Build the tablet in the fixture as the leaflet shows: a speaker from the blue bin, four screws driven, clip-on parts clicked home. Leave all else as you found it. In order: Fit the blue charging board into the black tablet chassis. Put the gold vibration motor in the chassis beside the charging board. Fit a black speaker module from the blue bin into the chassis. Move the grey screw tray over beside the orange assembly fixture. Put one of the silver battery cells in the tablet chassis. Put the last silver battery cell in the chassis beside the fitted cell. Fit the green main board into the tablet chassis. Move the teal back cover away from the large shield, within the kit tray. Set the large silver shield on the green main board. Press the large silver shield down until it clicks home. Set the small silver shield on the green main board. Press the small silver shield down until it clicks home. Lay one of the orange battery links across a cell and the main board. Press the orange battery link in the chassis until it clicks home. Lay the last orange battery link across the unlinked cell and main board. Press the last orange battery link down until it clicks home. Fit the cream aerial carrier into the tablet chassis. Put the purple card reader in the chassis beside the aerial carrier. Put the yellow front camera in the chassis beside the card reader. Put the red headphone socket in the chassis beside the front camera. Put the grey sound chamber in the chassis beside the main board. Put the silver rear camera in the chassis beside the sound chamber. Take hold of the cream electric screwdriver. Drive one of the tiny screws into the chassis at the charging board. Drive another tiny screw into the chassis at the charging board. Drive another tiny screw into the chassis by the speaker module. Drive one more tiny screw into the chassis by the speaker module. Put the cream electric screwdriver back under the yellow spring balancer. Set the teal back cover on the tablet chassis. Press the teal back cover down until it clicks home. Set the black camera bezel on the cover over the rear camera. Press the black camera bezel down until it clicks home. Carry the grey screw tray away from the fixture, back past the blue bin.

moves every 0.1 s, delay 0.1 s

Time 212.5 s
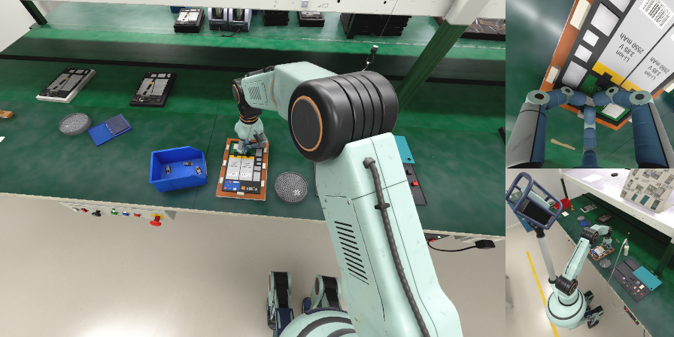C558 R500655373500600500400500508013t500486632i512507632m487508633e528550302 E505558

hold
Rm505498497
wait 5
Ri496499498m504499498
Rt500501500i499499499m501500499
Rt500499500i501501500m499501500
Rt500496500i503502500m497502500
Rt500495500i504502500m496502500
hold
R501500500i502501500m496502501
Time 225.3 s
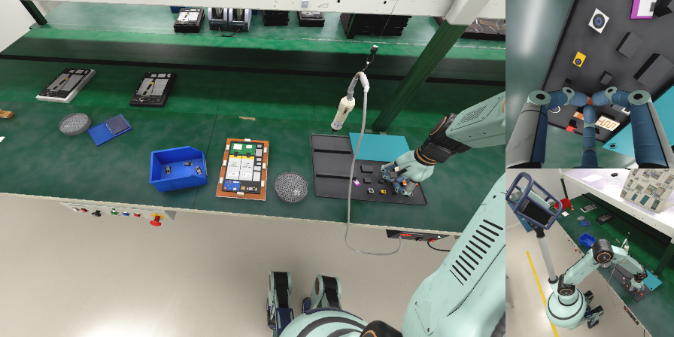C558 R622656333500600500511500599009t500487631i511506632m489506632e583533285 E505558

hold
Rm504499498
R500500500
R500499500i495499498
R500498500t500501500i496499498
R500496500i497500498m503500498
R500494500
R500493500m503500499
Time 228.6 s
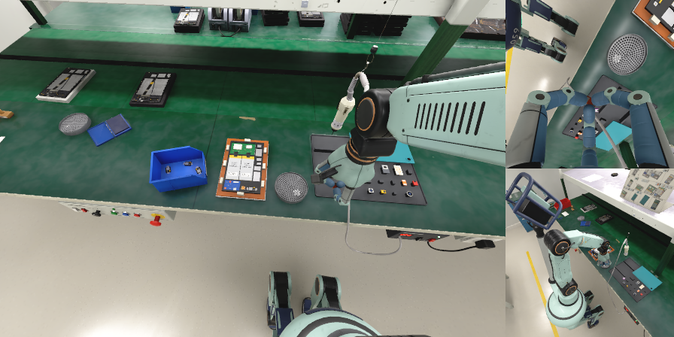C558 R551620312501600500510500599009t500487632i511505632m489505632e553506243 E505558

R449519538
R451521539
R451522539
R452521539
R452521539
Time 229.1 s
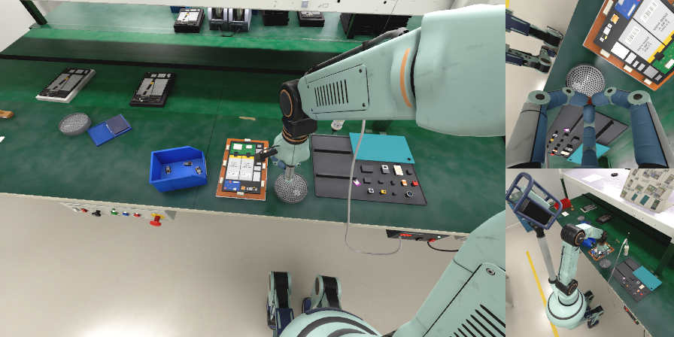C558 R524630333501600500510500599009t500487631i511506632m489505632e546515268 E505558

R450522540
R451522539
R451522539
R453523538
R464526529
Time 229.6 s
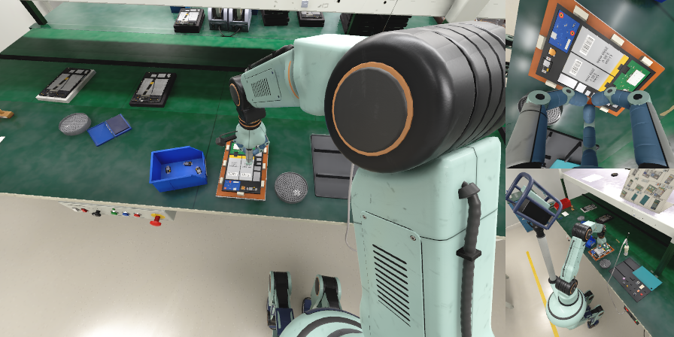C558 R499641354501600500510500599009t500487631i511506632m489505632e531532289 E505558

R477528518
R488523509
R496515503
R499508500
hold
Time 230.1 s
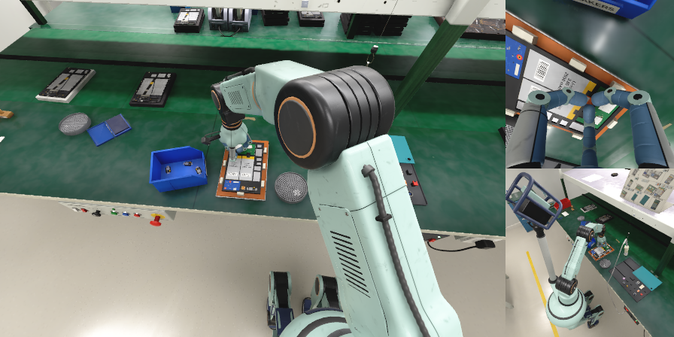C558 R488652363500600500510500599009t500487631i511506632m489505632e523545298 E505558

R500501500i497498498
hold
hold
R500502501
R499503501
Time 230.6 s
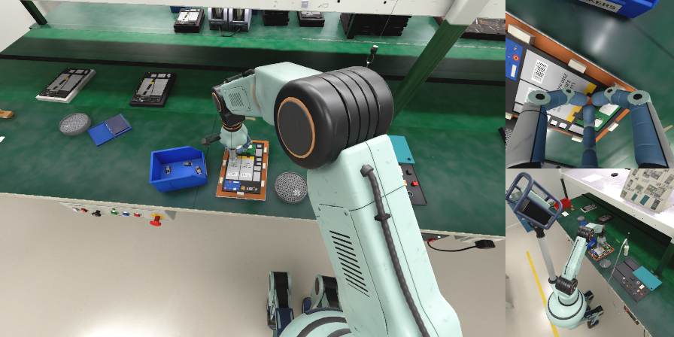C558 R488653363500600500510500599009t500487632i511505632m489505632e523546298 E505558

R499503501
R500502500
R500502500
hold
R500501500
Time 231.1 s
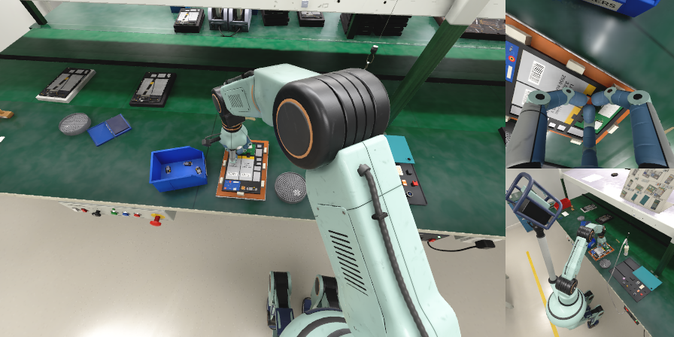C558 R488654364500600500510500599009t500487632i511505632m489505632e523546298 E505558

R500501500
R500502500
R500502500
hold
Rm503499498
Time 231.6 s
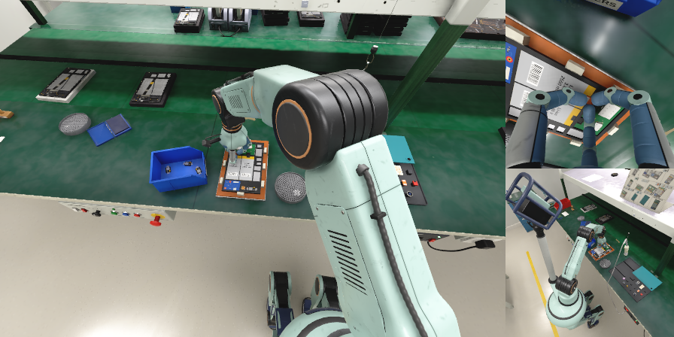C558 R488655364500600500510500599009t500487632i511505632m489505632e522547298 E505558

Rt500501500i499500500m501500500
Rt500499500i501501500m499501500
Rt500496500i503502500m497502500
Rt500495500i505503500m495503500
hold
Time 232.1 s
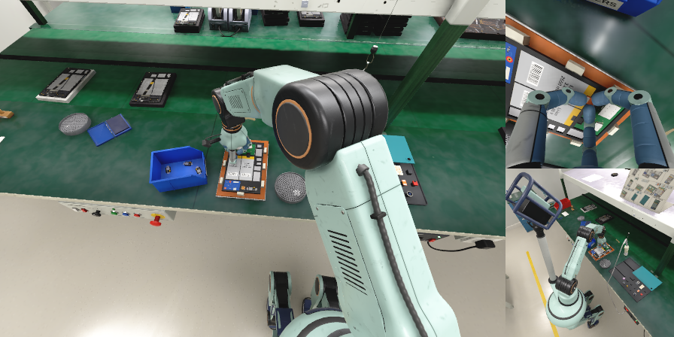C558 R488655364500600500510500599011t500486632i511506632m489506632e522547298 E505558

hold
Rm498501501
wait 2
R500499500m498501501
R500497500
R500495500
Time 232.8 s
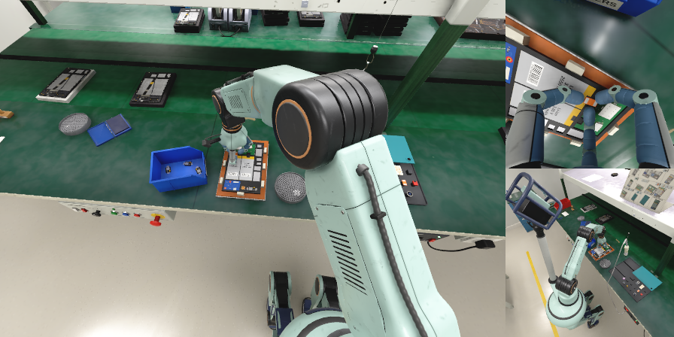C558 R488655364500600500510500599019t500482632i516508632m485508632e522547298 E505558

R500493500
R500490500t500499501i501501501
R500490500
R500494500
Rm500501500
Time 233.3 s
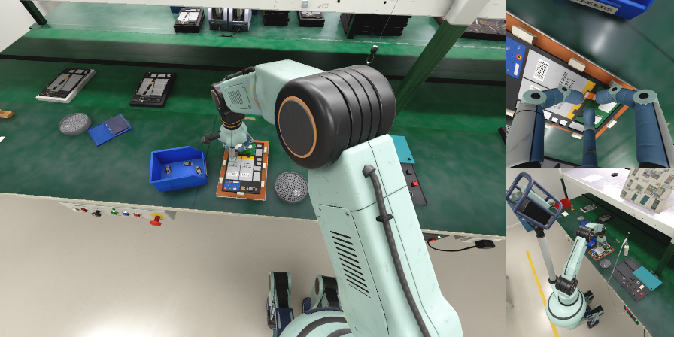C558 R488651364500600500510500599021t500481632i516509632m484509632e523545297 E505558

R500499500
hold
hold
hold
R500501501t500505500i496498500m504498500
R500502502
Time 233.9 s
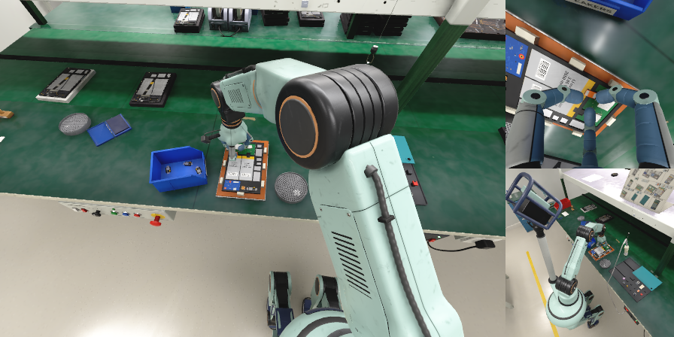C558 R488650364500600500510500599022t500481633i516509633m484510632e523544297 E505558

R500504502t500505500i495498500m504498500
R500505501t500504500i495498500m504497500
R500506500t500504500i496497500m504497500
R500507500t500500499i499499500m500499500
R500506500t500505497i493496495m507496496
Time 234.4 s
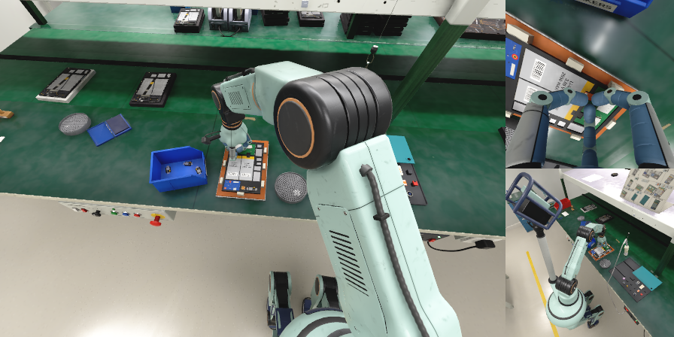C558 R488653364500600500510500599007t500489633i510506633m490506632e523546298 E505558

R500504500t500500499i499500499m501500500
R500503500t500505497i492496495m508496495
R500502500500501500500t500510494i487492490m513493490
R500501500500507500500t500512492i485491486m515491486
R500501500500513500500t500497502i503501502m498501502
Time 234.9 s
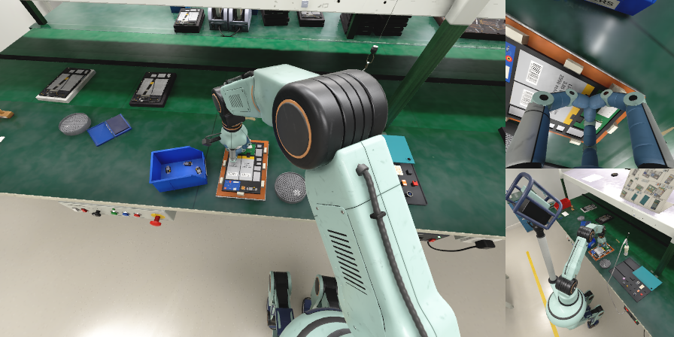C558 R488655364500600500512500599000t500492630i505503630m494504631e523547299 E505558

R500501500500510500500t500498502
Rt500498502i503502502
R500503500
R500507500t500500501i501501501
R500511500i501501502m499501502
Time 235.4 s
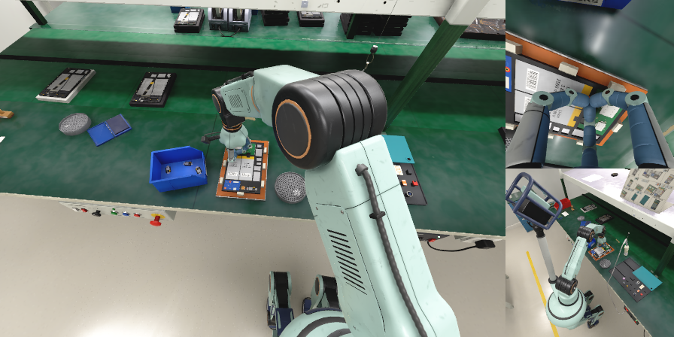C558 R488655364500600501523499597002t500491632i508504631m492504631e522547299 E505558

R500514500i501501501m500501501
R500515500499500500500t500503499i497498499m504498499
Rt500505497i492496495m508495495
Rt500509495i487493491m513492491
Rt500512493i483491487m517491487
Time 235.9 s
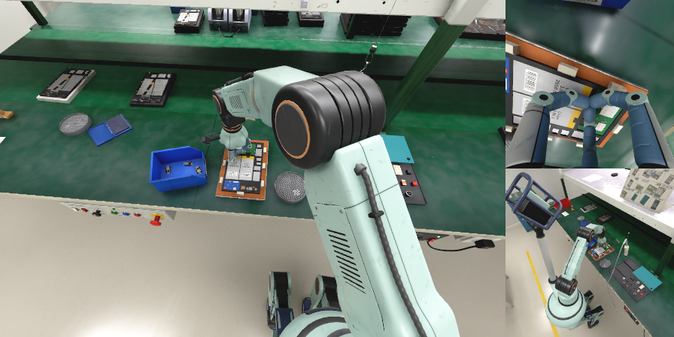C558 R487656365499600501523499597001t500492629i508504630m492504630e522548300 E505558

Rt500512493i482490486m517490486
Ri485491488m515492488
Rt500510495i486492489m515492489
Rt500509495i486492490m514492490
R500511500i487493491m513493491
R500505500t500508496
R500498500i488493491m512493492
R500495500t500503498i493496495m507496495
